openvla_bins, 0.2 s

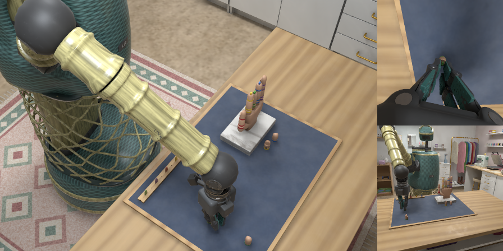R 69 247 1222, 0 63 78, 81 -45 36, 9. Camera 1168, 1 -62 -79

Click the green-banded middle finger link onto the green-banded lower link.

128 128 128 128 128 128 0
